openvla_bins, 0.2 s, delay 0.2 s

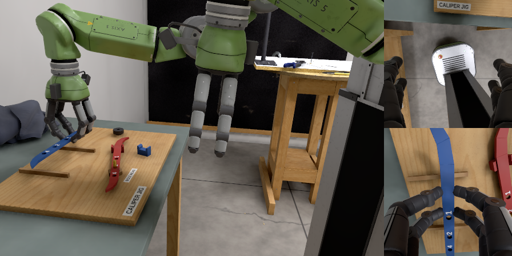R -294 16 713, -4 94 35, 98 10 -16, 11, tips 18 -13 145, 18 14 145, -18 14 145, -18 -13 145. L 29 -7 464, -12 89 43, 10 -42 90, 126, tips 18 74 147, 18 -74 147, -18 -74 147, -18 74 147. Base. Camera 349, 4 -94 -35

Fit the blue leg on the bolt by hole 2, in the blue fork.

162 130 125 128 145 134 1 128 128 128 128 128 128 128 128 128 128 128 128 128 128 128 128 128 128 255 128 128 128 128 128 128 128 128 128 128 128 128 128 128 128
